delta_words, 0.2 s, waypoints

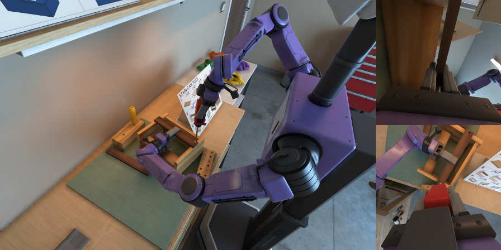R 94 515 610, -26 97 0, 0 0 100, 46. L 4 729 693, 63 0 78, 0 -100 0, 16. Base. Camera 874, 6 70 71, 100 -9 0

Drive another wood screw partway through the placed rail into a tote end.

R left 1 down 16 away 2 tipaway 0 close 10 L down 1 tipaway 1 tipleft 1 close 15 B500500500
